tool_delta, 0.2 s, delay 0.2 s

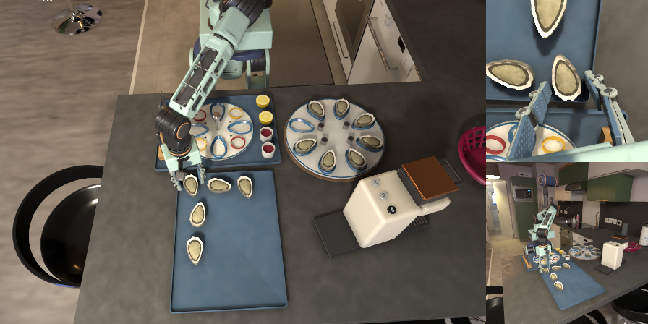R -178 936 529, 0 100 0, -94 0 -34, 60. Base. Camera 973, -1 84 54, 100 1 0

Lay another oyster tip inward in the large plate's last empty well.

R500500500500500500481 B500500500
